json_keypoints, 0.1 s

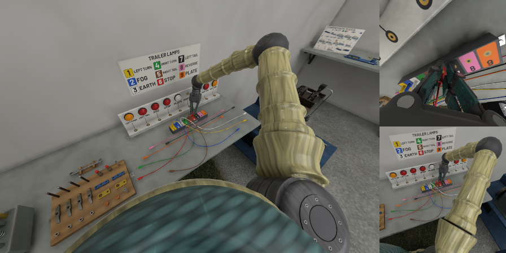R 770 -384 70, -29 27 -92, -67 -74 -1, 11. Base. Head -26 49. Camera 120 -35 745, 59 -29 -75, -44 -90 0
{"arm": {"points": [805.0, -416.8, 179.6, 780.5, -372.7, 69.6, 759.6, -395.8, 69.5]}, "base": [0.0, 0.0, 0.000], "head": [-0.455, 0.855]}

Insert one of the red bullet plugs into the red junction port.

{"arm": {"points": [805.2, -417.0, 168.2, 777.0, -377.5, 58.0, 763.6, -392.3, 58.0]}, "head": [-0.452, 0.855]}
